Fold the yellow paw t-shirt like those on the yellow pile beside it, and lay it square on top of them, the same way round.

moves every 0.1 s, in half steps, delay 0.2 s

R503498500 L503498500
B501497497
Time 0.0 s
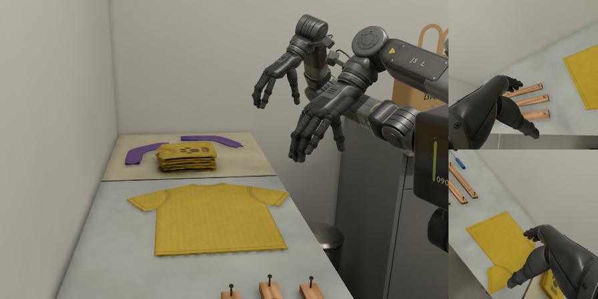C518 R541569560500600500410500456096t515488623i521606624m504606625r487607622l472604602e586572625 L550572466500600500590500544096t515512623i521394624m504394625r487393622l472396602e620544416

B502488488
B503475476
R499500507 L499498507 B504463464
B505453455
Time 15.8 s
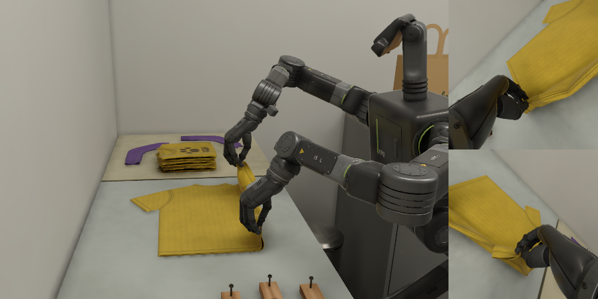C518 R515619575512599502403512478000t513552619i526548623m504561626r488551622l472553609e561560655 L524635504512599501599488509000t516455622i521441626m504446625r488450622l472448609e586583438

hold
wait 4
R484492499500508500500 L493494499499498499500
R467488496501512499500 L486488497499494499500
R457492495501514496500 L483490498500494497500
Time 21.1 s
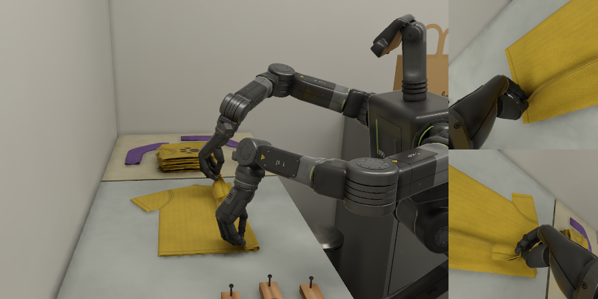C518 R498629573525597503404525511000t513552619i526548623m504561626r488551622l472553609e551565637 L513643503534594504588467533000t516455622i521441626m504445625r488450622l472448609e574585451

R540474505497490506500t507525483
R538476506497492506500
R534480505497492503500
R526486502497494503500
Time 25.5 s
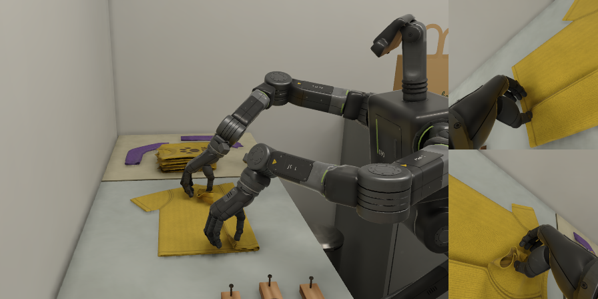C518 R484643572504600500400504503035t515522624i521572626m504572625r488572622l472575609e549572636 L505642501507600500598493520035t515478624i521428625m504428625r487427622l472425609e578586445

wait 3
R494502500500496506500 L497502500500502506500
R489504500499492510500 L493504499499506513500
R484506502497488514500 L491506497499508516500
R484502502497488514500 L491502497497508514500
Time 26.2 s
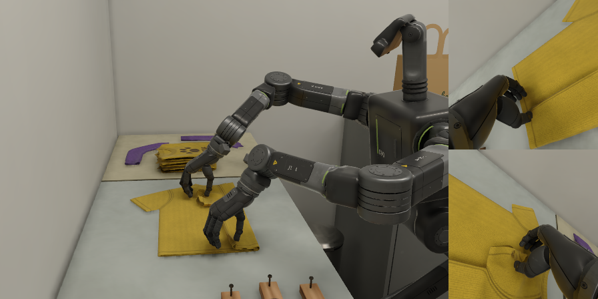C518 R483643572502600501400502501035t515522624i521572626m504572625r488573622l472575609e549572636 L504642501505600501598495519036t515478624i521428625m504428625r487427622l472425609e578587445

R482500502499488510500 L490500499499506510500
R477498500500490503500 L490500499
R470498499500492500500 L487500499500502503500
R469498498500492500500e494506483 L487498499
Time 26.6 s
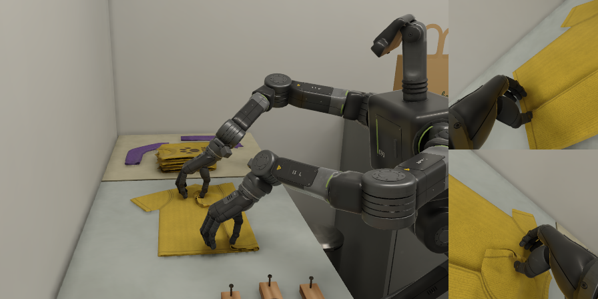C518 R479644572494600499400494493035t515522624i521572626m504572625r488573622l472575609e549574638 L502643500497600499599504515036t515478624i521428625m504428625r487427622l472425609e580588444

R469498498500492500500e494504480 L487496499500502500500
R470496499501492501500e495502482 L487496499500502500500
R475498501501490501500 L489496500
R477498500500490500500 L492498500500502503500
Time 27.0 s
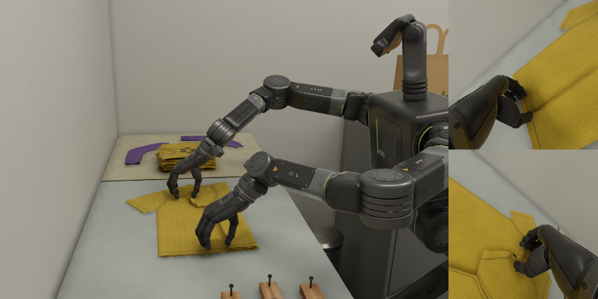C518 R472644572495600499401495487036t515521624i521572626m504572625r488573622l472575609e548575635 L499643500496600500599504513036t515478624i521428625m504428625r487427622l472425609e579589444

R483496500500488500500 L494496500
R490494499500484500500 L496496499500502500500
R496490496500478500500 L496490499
R497484494501476499500 L496484499500500497500
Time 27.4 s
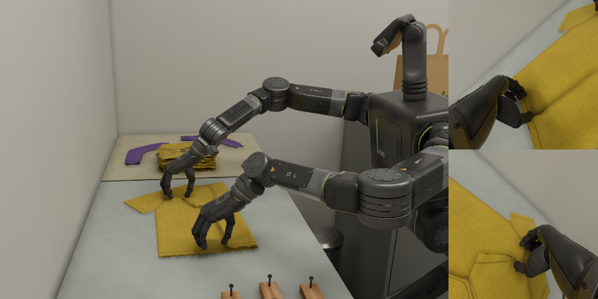C518 R467644572495600500402495479036t515521624i521572626m504572625r488573622l472575609e547577633 L497643500495600500599505512036t515478624i521428625m504428625r487427622l472425609e579589445

R498478493501474499500 L497480500500500497500
R498472490500472497500 L499476499500500497500e496482504
R501470490500472497500 L500472497500500497500
R501470490501474499500 L500472497
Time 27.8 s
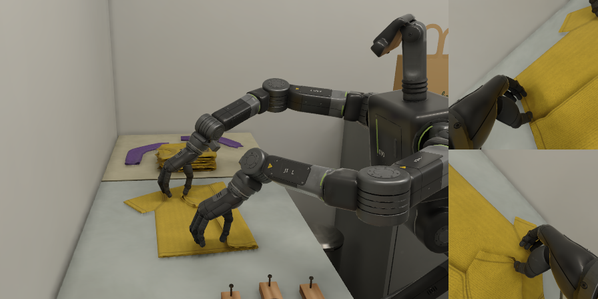C518 R467641570497600500407497462036t515521624i521572626m504572625r488573622l472575609e547578633 L496641499497600500599503512036t515478624i521428625m504428625r487427622l472425609e578588446

R504480493 L501482499
R503490497500494500500
L501496501
hold
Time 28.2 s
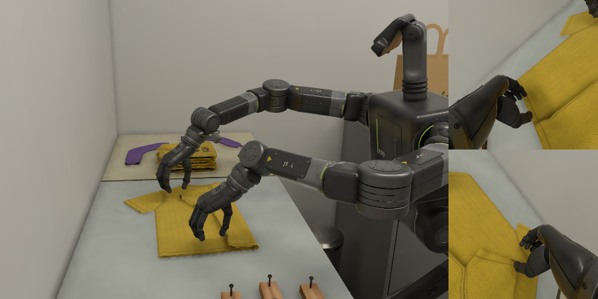C518 R466637569498600500414498450036t515521624i521572626m504572625r488573622l472575609e547578633 L495637499498600500599502512036t515478624i521428625m504428625r487427622l472425609e578585446

hold
B503500500
B513499500
B527499500
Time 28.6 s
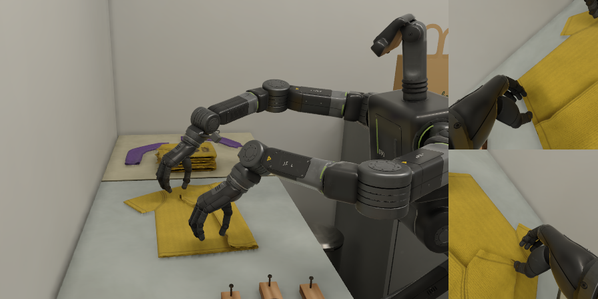C518 R466637569498600499414498449036t515521624i521572626m504572625r488573622l472575609e547578633 L495637499498600500599502512036t515478624i521428625m504428625r487427622l472425609e578585446

R494504500 B540498500
B547498500
B547498501
B542498501
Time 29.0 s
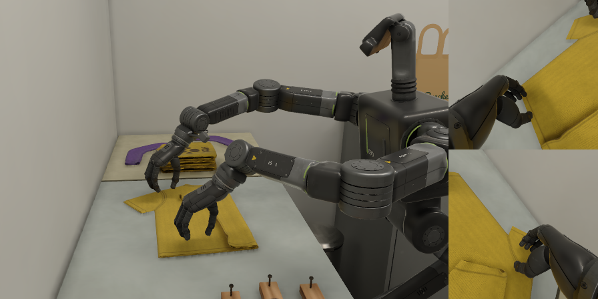C518 R455637568498600499414498449036t515521624i521572626m504572625r488573622l472575609e538578632 L484637498498600500599502512036t515478624i521428625m504428625r487427622l472425609e568585445

B531498500
B516499500
hold
L508494500500500500500
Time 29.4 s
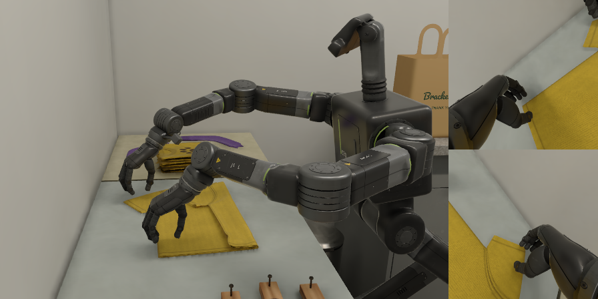C518 R438638566498600499414498449036t515521624i521572626m504572625r488573622l472575609e520578631 L467637497498600500599502512036t515478624i521428625m504428625r487427622l472425609e551585444

hold
hold
L494504500
hold
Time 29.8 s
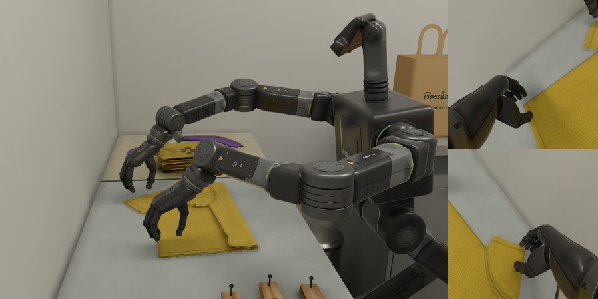C518 R439636566498600499414498449036t515521624i521572626m504572625r488573622l472575609e520578631 L469636497498600500599502512036t515478624i521428625m504428625r487427622l472425609e550584443

hold
hold
hold
hold
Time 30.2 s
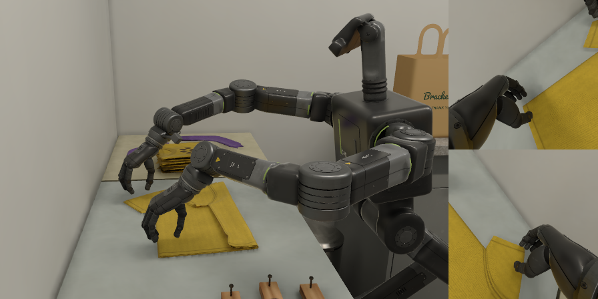C518 R438637566498600499414498449036t515521624i521572626m504572625r488573622l472575609e519578631 L468637497498600500599502512036t515478624i521428625m504428625r487427622l472425609e550585444

R496504499500494500500 L500504500500498500500i500501500m500501500r500501500l500501500
R491508495500488500500 L501508499500496500500t500498500i500499500m501500500
R490512493500486500500 L500512497500496500500t500499500i500501500m500501500
R491510495500486500500 L500512497500496500500t500498500i500502500m500502500r500502500l500501500
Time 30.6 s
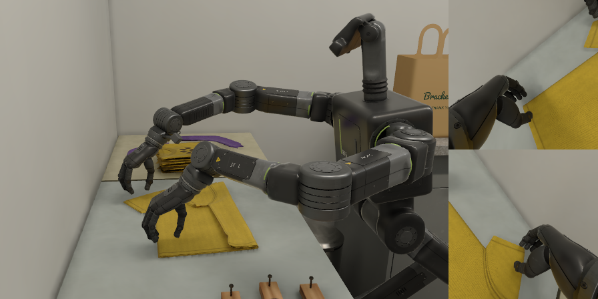C518 R438637566498600500415498447036t515521624i521572626m504572625r488573622l472575609e519579630 L468637497498600500599502513035t515478624i521428625m504428625r487427621l472426609e550585444

R493512499500486500500 L501512499500496500500t500495499m500501500l500501500
R494510497500486500500 L501512499500496500500t500499500m500502500l500502500
R497512497501486501500 L501512499500496500500t500496500i500501500m500501500
R497510497501486501500 L501512499500496500500t500501500
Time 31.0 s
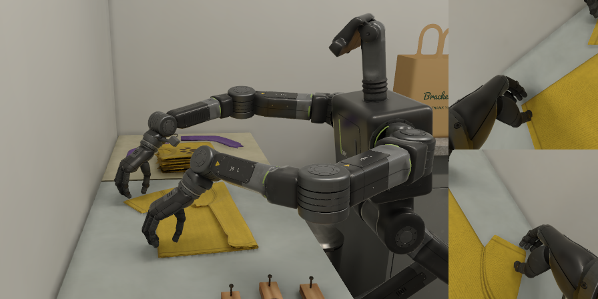C518 R436640565498600499421498439036t515521624i521572626m504572625r488573622l472575609e518583627 L467640496498600500599502516030t515475624i521430625m504429625r487429621l472427609e550586444

R500506500 L503506500t500501500
hold
hold
hold
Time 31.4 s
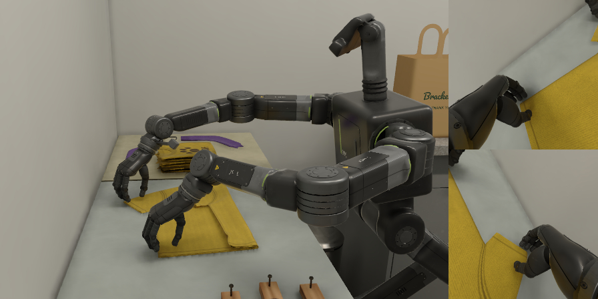C518 R435643565498600500426499433036t515521624i521572626m504572625r488573622l472575609e518586625 L467642496499600500598501518030t515475624i521431625m504430625r487430621l472428609e549587444

hold
R503500500 L501500501
R503512500500498500500 L501512501499498501500
R503524500500496500500 L501524501
R503522500 L501522501
R500510500 L503512500
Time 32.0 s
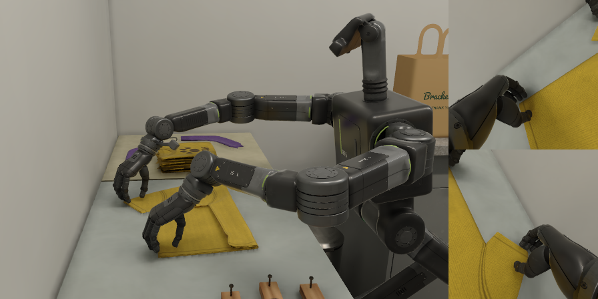C518 R435644565498600500426499433036t515521624i521572626m504572625r488573622l472575609e518586625 L467644496498600499598502518030t515475624i521431625m504430625r487430621l472428609e549588445

R501508501 L501506499
L501506499
R501506501
Ri500501499 Lt501501501
